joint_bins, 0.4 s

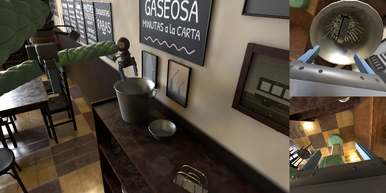R joints 152 49 -110 118 -43 98 -115, 509 -195 545, 0 0 -100, 0 -100 0, 110. L joints 98 35 -83 68 -80 90 -35, 991 230 308, 9 -24 -97, 93 36 0, 110. Torso joints 884. Camera 464 -789 780, 47 75 -47, 85 -53 0

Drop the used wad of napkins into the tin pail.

128 128 128 128 128 128 128 255 132 152 134 178 133 132 156 254 128
